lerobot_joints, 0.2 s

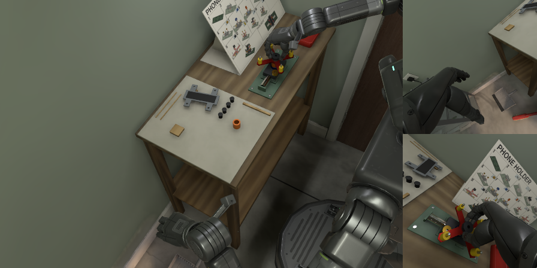R joints 125 65 -124 110 68 -51 52, 531 -319 921, 4 -1 -100, 100 3 4, 23, tips 15 27 124, 25 65 126, 6 65 126, -10 41 58, -22 41 52. L joints 17 66 25 121 70 -98 19, 395 428 987, 0 0 -100, -100 0 0, 96, tips 15 12 123, 21 -106 124, 4 -106 125, -13 -107 122, -28 -104 102. Torso joints 226. Base. Camera 114 592 1926, 38 -40 -84, -82 -57 -10
{"right_j1.pos": 124.8, "right_j2.pos": 65.3, "right_j3.pos": -123.8, "right_j4.pos": 109.8, "right_j5.pos": 67.9, "right_j6.pos": -51.1, "right_j7.pos": 51.7, "right_grip.pos": 24, "right_thumb_x.pos": 15.1, "right_thumb_y.pos": 26.8, "right_thumb_z.pos": 124.2, "right_index_x.pos": 24.9, "right_index_y.pos": 65.0, "right_index_z.pos": 125.9, "right_middle_x.pos": 5.9, "right_middle_y.pos": 64.5, "right_middle_z.pos": 125.7, "right_ring_x.pos": -10.0, "right_ring_y.pos": 40.8, "right_ring_z.pos": 57.7, "right_little_x.pos": -21.6, "right_little_y.pos": 40.6, "right_little_z.pos": 52.2, "left_j1.pos": 16.5, "left_j2.pos": 65.6, "left_j3.pos": 25.1, "left_j4.pos": 121.5, "left_j5.pos": 69.7, "left_j6.pos": -98.3, "left_j7.pos": 19.3, "left_grip.pos": 100, "left_thumb_x.pos": 15.0, "left_thumb_y.pos": 12.0, "left_thumb_z.pos": 123.1, "left_index_x.pos": 21.1, "left_index_y.pos": -105.6, "left_index_z.pos": 124.2, "left_middle_x.pos": 4.0, "left_middle_y.pos": -106.2, "left_middle_z.pos": 125.3, "left_ring_x.pos": -12.6, "left_ring_y.pos": -106.9, "left_ring_z.pos": 121.5, "left_little_x.pos": -28.2, "left_little_y.pos": -104.4, "left_little_z.pos": 102.2, "t1.pos": 226.2, "forward.pos": 0.0, "left.pos": 0.0, "turn_left.pos": 0.0}

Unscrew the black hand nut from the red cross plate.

{"right_j1.pos": 122.9, "right_j2.pos": 67.6, "right_j3.pos": -121.8, "right_j4.pos": 103.8, "right_j5.pos": 88.1, "right_j6.pos": -43.2, "right_j7.pos": 15.7, "right_grip.pos": 9, "right_thumb_x.pos": 16.6, "right_thumb_y.pos": 44.6, "right_thumb_z.pos": 119.3, "right_index_x.pos": 22.9, "right_index_y.pos": 54.3, "right_index_z.pos": 122.9, "right_middle_x.pos": 5.9, "right_middle_y.pos": 55.9, "right_middle_z.pos": 122.6, "right_ring_x.pos": -10.0, "right_ring_y.pos": 40.8, "right_ring_z.pos": 57.6, "right_little_x.pos": -21.3, "right_little_y.pos": 41.0, "right_little_z.pos": 51.7, "left_j1.pos": 16.5, "left_j2.pos": 65.6, "left_j3.pos": 25.1, "left_j4.pos": 121.5, "left_j5.pos": 69.6, "left_j6.pos": -98.3, "left_j7.pos": 19.3, "left_grip.pos": 100, "left_thumb_x.pos": 15.0, "left_thumb_y.pos": 12.0, "left_thumb_z.pos": 123.1, "left_index_x.pos": 21.1, "left_index_y.pos": -105.6, "left_index_z.pos": 124.2, "left_middle_x.pos": 4.0, "left_middle_y.pos": -106.2, "left_middle_z.pos": 125.3, "left_ring_x.pos": -12.6, "left_ring_y.pos": -106.9, "left_ring_z.pos": 121.5, "left_little_x.pos": -28.2, "left_little_y.pos": -104.4, "left_little_z.pos": 102.2, "t1.pos": 226.2, "forward.pos": -0.1, "left.pos": -0.2, "turn_left.pos": 0.0}
